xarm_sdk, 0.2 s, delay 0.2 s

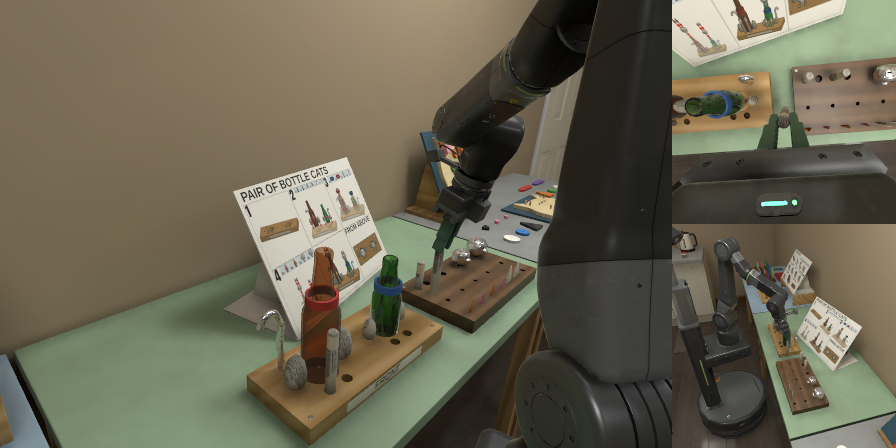R 327 -346 179, 27 -6 -96, -20 -98 0, 16. Base. Camera 124 390 483, 48 -80 -35, -85 -53 5
arm.set_servo_cartesian([327.4, -345.7, 179.2, 179.8, -16.0, -11.3])
arm.set_gripper_position(122)
base.move(0.0, 0.0, 0.0)

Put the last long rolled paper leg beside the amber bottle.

arm.set_servo_cartesian([328.4, -242.7, 182.3, 180.3, -16.1, -11.4])
arm.set_gripper_position(76)
base.move(-0.2, 0.1, 0.0)
